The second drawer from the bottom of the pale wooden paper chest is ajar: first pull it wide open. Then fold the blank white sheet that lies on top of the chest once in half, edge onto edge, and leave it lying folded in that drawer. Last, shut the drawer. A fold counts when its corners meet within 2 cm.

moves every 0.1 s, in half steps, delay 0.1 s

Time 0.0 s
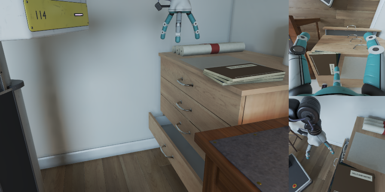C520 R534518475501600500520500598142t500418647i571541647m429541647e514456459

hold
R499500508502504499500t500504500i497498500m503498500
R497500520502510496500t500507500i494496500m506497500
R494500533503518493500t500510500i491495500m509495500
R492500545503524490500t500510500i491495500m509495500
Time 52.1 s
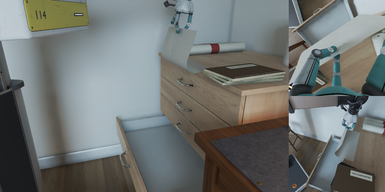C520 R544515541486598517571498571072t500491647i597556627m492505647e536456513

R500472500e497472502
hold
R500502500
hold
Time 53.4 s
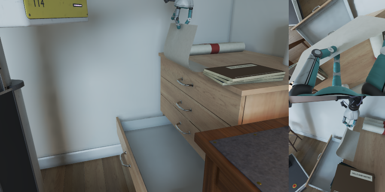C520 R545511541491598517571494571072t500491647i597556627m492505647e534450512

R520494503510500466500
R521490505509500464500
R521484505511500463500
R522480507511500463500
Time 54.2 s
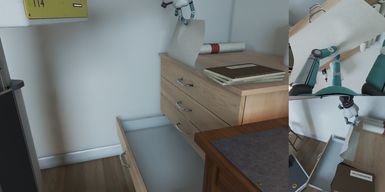C520 R555505543536588530558454567072t500491647i597556627m492505647e517450506

R521464505510500469500
R515466504508500473500
R511472502505500479500
R508478501504500485500
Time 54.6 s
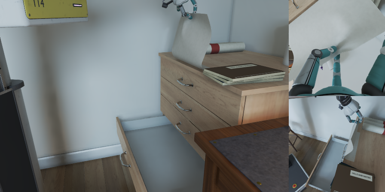C520 R559497545554576535547438563072t500491647i597556627m492505647e510450504

hold
R503494500500500497500
hold
hold
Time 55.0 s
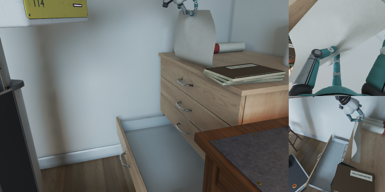C520 R560495545559572537542434562072t500491647i597556627m492505647e509450503

hold
hold
hold
hold
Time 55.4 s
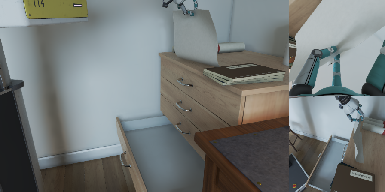C520 R560495545559572537542434562072t500491647i597556627m492505647e509450503

hold
hold
hold
hold
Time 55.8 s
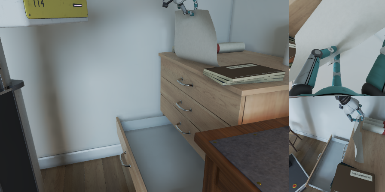C520 R560495545559572537542434562072t500491647i597556627m492505647e509450503

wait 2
R492508496497500507500
R481518494496502515500
R471528491494502523500
R464532491494500526500
R460536489492500530500
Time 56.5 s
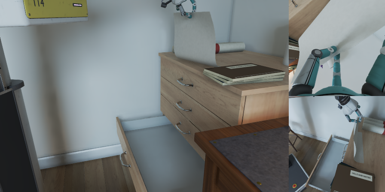C520 R557498544553577534548439563072t500491647i597556627m492505647e509450503

R458536488491500533500
R458532488491500536500
R456528487491500536500
R458524488490502534500
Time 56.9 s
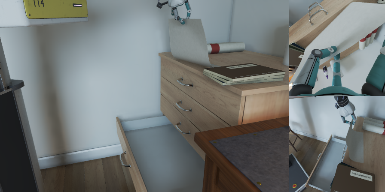C520 R548505542535589530560455566072t500491647i597556627m492505647e511450504

R458520488491502533500
R461514490492502530500
R467510491493500525500
R475506493494500519500
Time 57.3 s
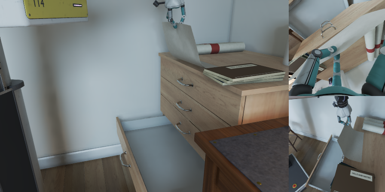C520 R539510539514596524569473568072t500491647i597556627m492505647e515450505

R484504494496500515500
R492502496
hold
hold
